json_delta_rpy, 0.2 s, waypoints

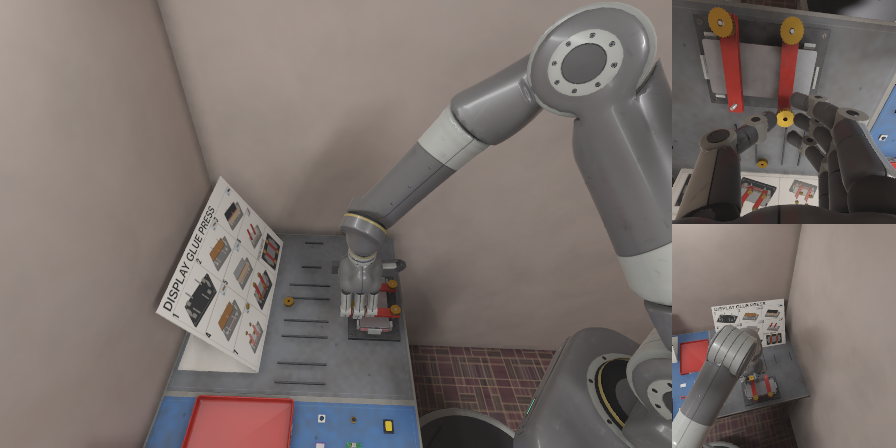R 544 42 91, 0 0 -100, -71 71 0, 22, tips 0 -22 175, 30 16 177, 0 23 179, -30 15 177. Base. Camera 274 421 810, 49 -53 -70, -72 -70 3

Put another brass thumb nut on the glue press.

{"arm": {"position": {"x": 2.1, "y": -0.4, "z": -5.1}, "rotation": {"roll": -0.6, "pitch": -0.4, "yaw": 0.0}, "grip": 0.04, "thumb": {"thumb_x": 0.0, "thumb_y": 4.0, "thumb_z": -1.0}, "index": {"index_x": 0.0, "index_y": -0.1, "index_z": 0.0}, "middle": {"middle_x": 0.0, "middle_y": -9.0, "middle_z": -3.0}, "ring": {"ring_x": 0.0, "ring_y": -1.0, "ring_z": 0.0}}, "base": {"forward": -0.1, "left": 0.0, "turn_left": 0.0}}
